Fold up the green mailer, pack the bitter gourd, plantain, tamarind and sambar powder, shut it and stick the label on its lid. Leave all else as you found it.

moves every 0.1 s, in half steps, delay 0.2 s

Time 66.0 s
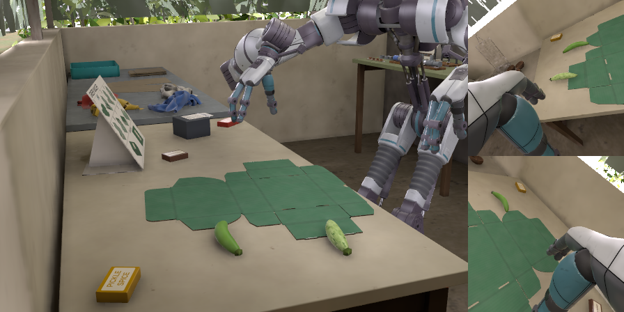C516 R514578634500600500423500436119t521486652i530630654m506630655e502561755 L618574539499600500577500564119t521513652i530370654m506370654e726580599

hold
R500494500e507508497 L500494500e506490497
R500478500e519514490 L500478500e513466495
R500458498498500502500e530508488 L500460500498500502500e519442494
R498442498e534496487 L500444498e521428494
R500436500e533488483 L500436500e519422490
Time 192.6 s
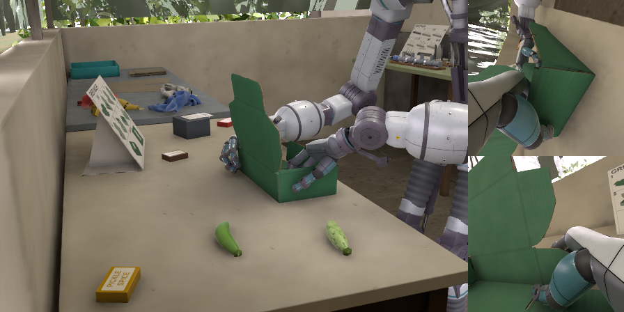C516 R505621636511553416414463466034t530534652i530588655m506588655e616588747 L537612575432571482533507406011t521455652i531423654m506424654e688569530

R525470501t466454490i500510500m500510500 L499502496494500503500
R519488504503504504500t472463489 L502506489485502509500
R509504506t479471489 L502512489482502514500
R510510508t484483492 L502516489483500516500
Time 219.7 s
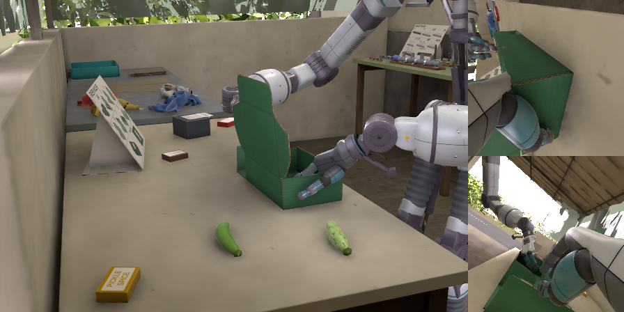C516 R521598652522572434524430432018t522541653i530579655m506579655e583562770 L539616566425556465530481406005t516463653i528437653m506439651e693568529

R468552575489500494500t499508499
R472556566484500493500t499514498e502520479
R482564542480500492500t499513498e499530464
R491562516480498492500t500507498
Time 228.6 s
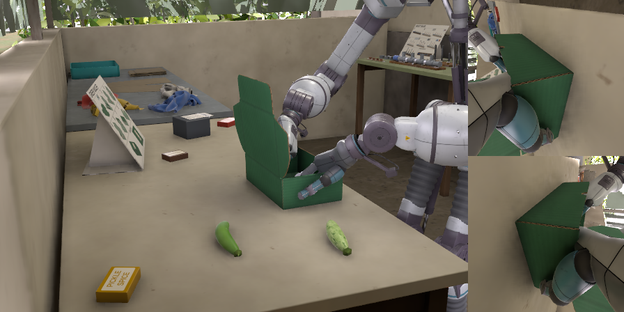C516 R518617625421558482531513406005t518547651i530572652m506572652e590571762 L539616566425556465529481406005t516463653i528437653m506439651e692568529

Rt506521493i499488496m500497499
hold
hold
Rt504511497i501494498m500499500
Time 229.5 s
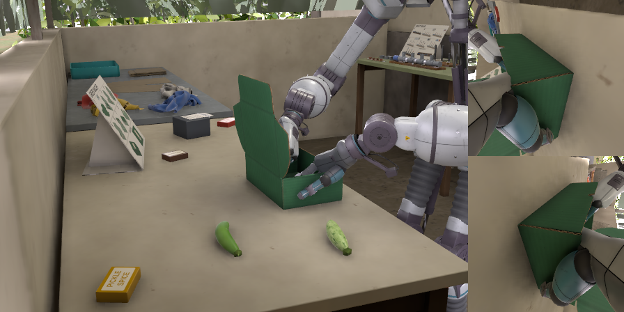C516 R519619624422560486531519407008t516543652i529572653m506570652e589572760 L540616566425557465530481406005t516463653i528437653m506439651e693569529

Rt501498499i500505500m500504500
Rt501498500i500505500
hold
Rt500499500
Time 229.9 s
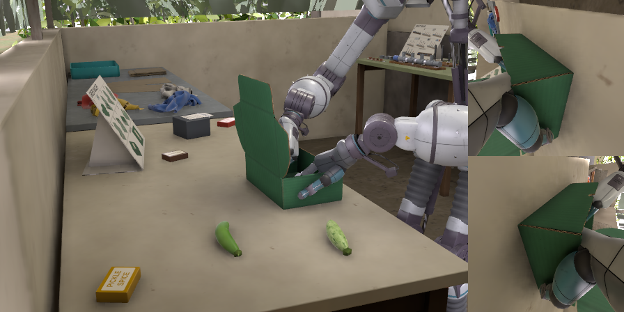C516 R518619624421560486532519407013t517541651i529575653m506574652e588572760 L539616566425556465530481406005t516463653i528436653m506439651e693569529

R483536509489496516500t500499500i500503501
R481526510485498509500
R481514508480498504500
R481502508479496498500t500501500
R481492508478494492500
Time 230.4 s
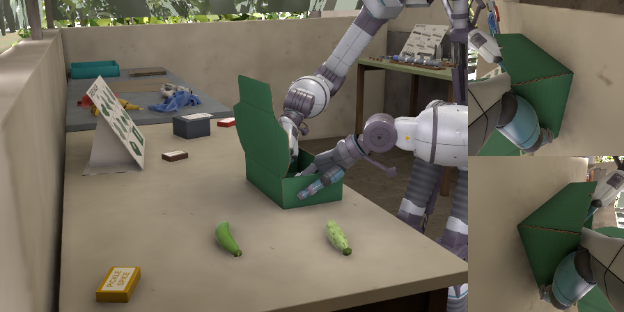C516 R518619624423562486531517406016t517539651i529577653m506575652e589572760 L539616566425556465530481406005t516463653i528436653m506439651e693569529

R487484505479494488500t501499501i500500501m500502501
R492488502486496488500t502498501i500499500m500502501
R496496501493496493500m500502501
hold
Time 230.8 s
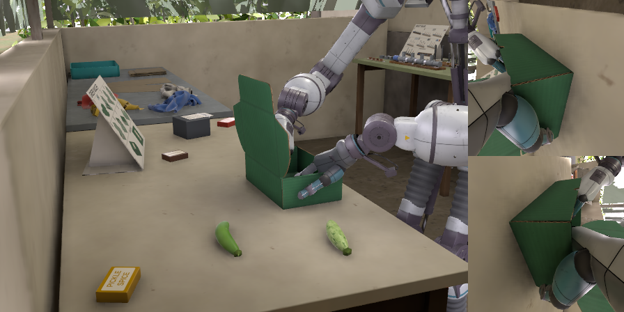C516 R516616625427565479531504405018t517540652i529579654m506577653e586568764 L539616566425556465530481406005t517463653i528437653m506439651e693569529

hold
R500510500t502502501i500499501m500499501
Rt502503501i500498501m500497501
Rt502504501i500497501
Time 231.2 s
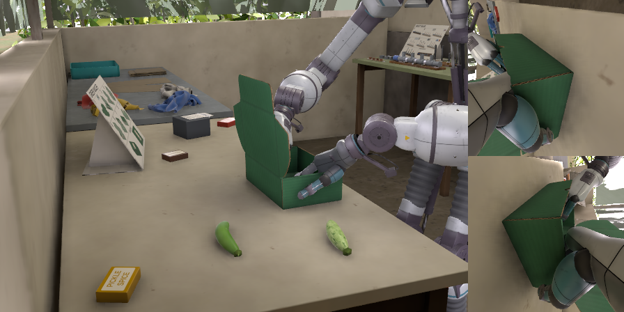C516 R516615625429566476532500405020t519538652i529578654m506578653e584565766 L539616566425556465530481406005t517463653i528436653m506439651e693569529

Rt501505500i500495500m500495500
Rt500505500i500494500m500499500
Rt500505500i500499500
Rt500505500m500501500
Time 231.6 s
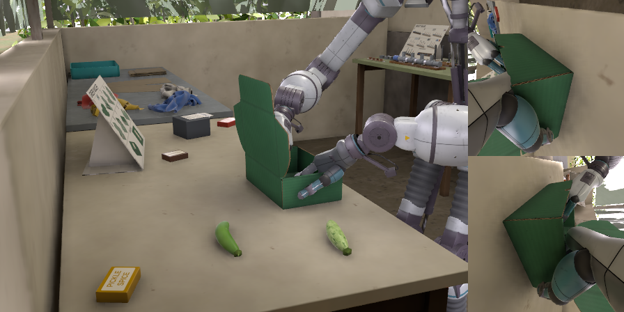C516 R516615625429566476532500405013t521542653i529576655m506576655e584565766 L539616566425556465529481406005t517463653i528436653m506439651e693569529

Rt500505500
Rt500505500
Rt500504498i500495498m500498499
Rt502512495i500488496m501494497
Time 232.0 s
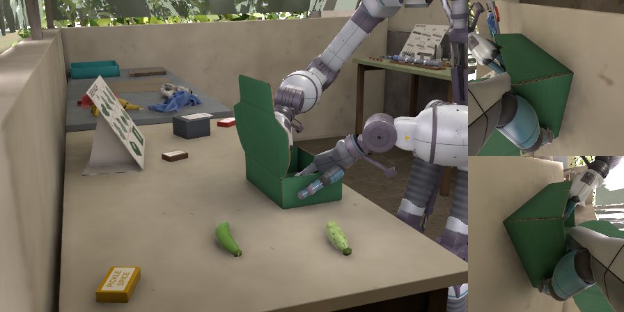C516 R516615625429566476532500405008t521547654i529575655m505576655e584565766 L539616566425556465529481406005t517463653i528436653m506439651e693569529

Rt503520491i500483494m501491496
Rt503523491i500482494m501491497
hold
Rm500493497
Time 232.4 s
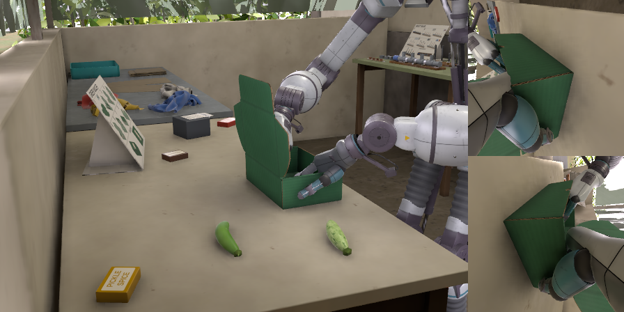C516 R516615625429566476532500405004t521549653i530573655m506574654e584565766 L539616566425556465529481406005t516463653i528436653m506439651e693568529

Ri499484494m500493497
R500506498502500500500
R501508494506500501500
R500512492507500507500
R501518494507500513500
R501526496505500517500
R501534496504500520500
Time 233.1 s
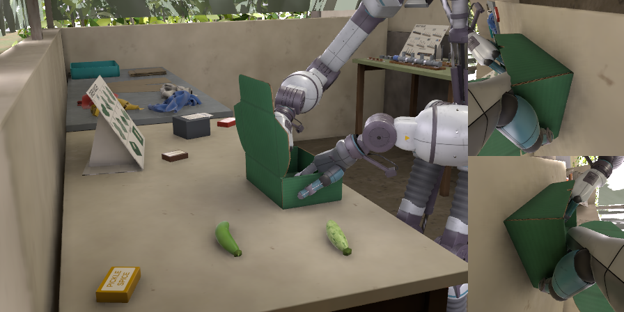C516 R516615625428565477532503405004t521549653i529572654m506573654e585567765 L539616566425556465529481406005t516463653i528436653m506439651e693568529

R501540496506498519500
R499546496507498517500
R497552496509498515500
R498558498509498515500 L498528498
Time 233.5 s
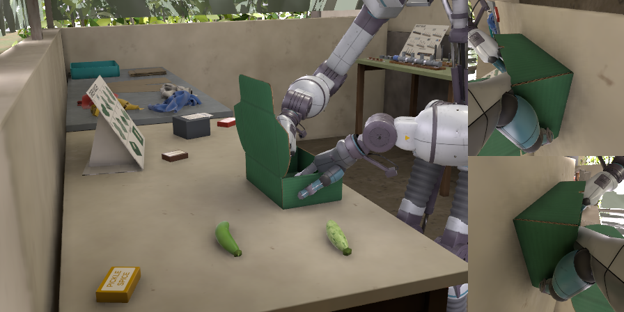C516 R517616625421557479532509406004t519547653i529572654m506572653e590571763 L539616566425556465529481406005t516463653i528436653m506439651e693568529

R494558499505498517500
hold
hold
R490548500
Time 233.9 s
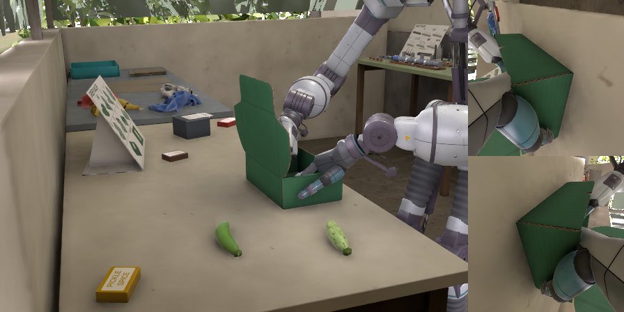C516 R518618624421559484531516406004t515544653i529570654m506569652e589572761 L540616566425557465530481406005t516463653i528436653m506439651e693568529

hold
hold
R490546500t505514496i500493498m500499500 Lt504486497i501507498m500501500
Rt500501500i500499500m500499500 Lt499500500i500501500m500501500
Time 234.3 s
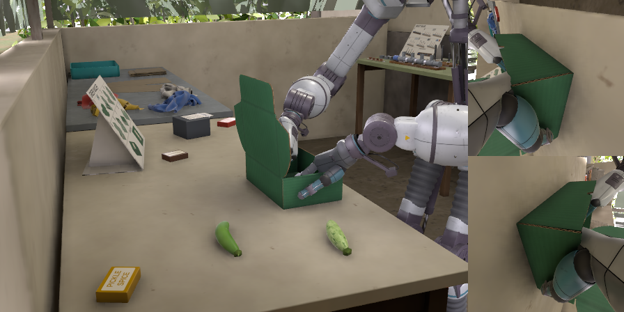C516 R518618624421560485531517406005t514544653i529570654m506569652e589572760 L540616566425557465530481406005t516463653i528436653m506439651e692569529

Rt500499500i500501500m500501500 Lt500501500i500499500m500499500
hold
Rt501501500i500502500m500502500 Lt501500500i500499500m500498500
Rt501501499i500503500m500502500 Li500499500m500498500
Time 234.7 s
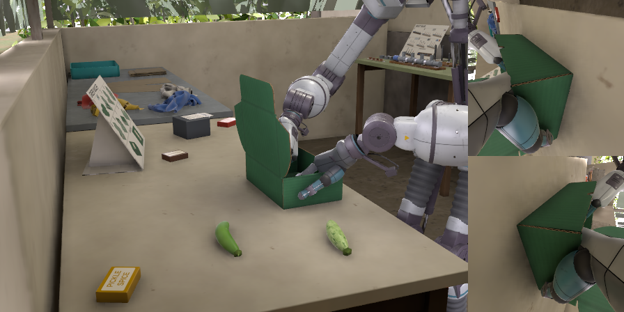C516 R518619624423561485532517407008t513541654i528570654m506569652e588572760 L540616566426558466529481406008t515465653i528435654m506438651e692569529

Rt502497499i500507500m500506500 Lt501503499i499494499m500494500
Rt506492499i501513501m500511501 Lt504506500i500485500m500486502
Rt508488499i502519501m500514502 Lt506509499i501484500m500486502
Rt508488499i502522502m500512502 Lt507509500i502486501m500484503
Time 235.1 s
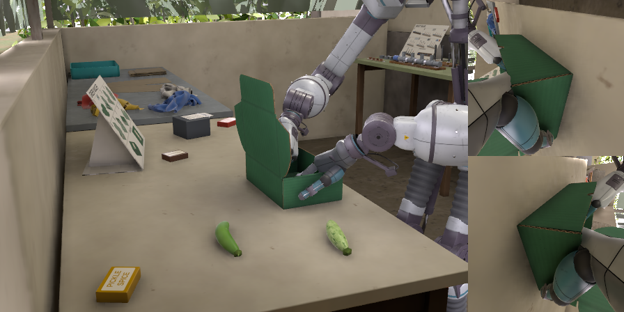C516 R518619624423562485532518407013t514539653i528572653m506573652e587572760 L540616566426558466529481406013t516467653i528432653m506434651e692568529

Rt507491499i502522502m500506501 Lt505506500
Ri503520503 Lt504503500m500493501
R486530503482496512500t500501501i502513503m500500501 L494514489509500513500t502501500
R485508505469498496500t498503501i501507502e515486534 L492498477530494508500t501500500e516476475
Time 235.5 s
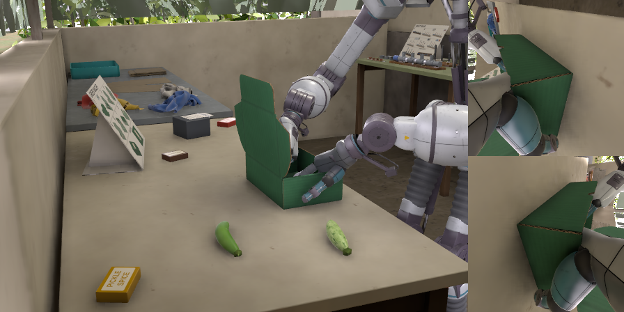C516 R518619624421560486531518407038t524526652i529583652m506586654e589572760 L540616566426558466529481406039t523476653i530416654m506417654e692568529

R485496505466498490500t498512499i500500501m500498499e507478537 L490488469536492507500t499498500e513472471
R485496505t500520496i500491499m500494498e498476531 L492490477t498488499i500504499m500503499
R499480506491494498500t501522495i500485497m500493498e480466524 L505478495510504498500t497499500i500499500m500500501
R519448513503496483500t499494502i500503501m500501501e456450527 L523448506511504482500t498498501i500499501m500500501
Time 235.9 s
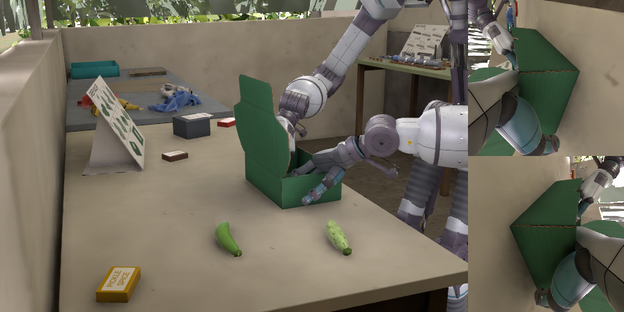C516 R516617624426564479529502404033t523532652i530587654m506585654e589571763 L538614563428563473534498406040t524476653i530415654m506415654e693566526

R530414519506498466500t498490503i500505502m500503501e437432532 L533414504516500468500t499500501i500498501m500499501
R539414523504498456500t498485504i500508503m500505502e437426532 L542414506523500463500t500490499i500505499m500503499
R544422526501500451500i500502501e446428535 L548420507529498462500t500499500i501500500m500500499
R546424530500502449500e456432535 L552422506533498461500t499500500i500499500m500499500
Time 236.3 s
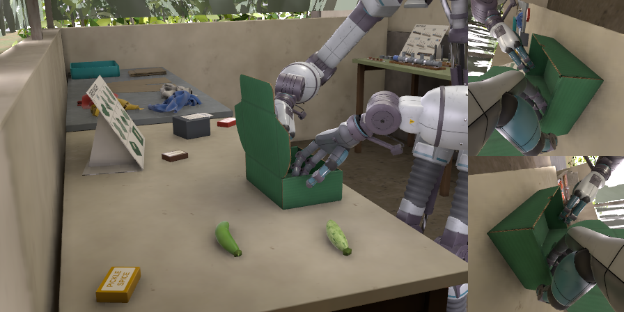C516 R520605627437574478531498405029t522535653i530584654m506584654e581562768 L543601563437574479533501406036t522471653i530415655m506415655e692559520

R541442525500502459500t500499500 L546444505527498468500t500503501
R523472512500500478500 L525472503515498483500t500501500
hold
hold
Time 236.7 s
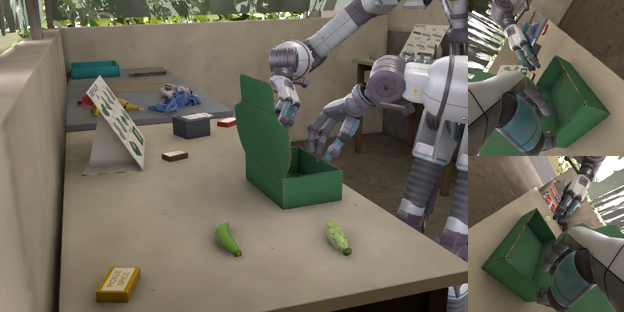C516 R529590632460589478528489405034t521531653i530585655m506585655e573549775 L553587565455589493536511407034t521470653i530415654m506415655e691550512

R500504500
hold
hold
R505506503 L504508501
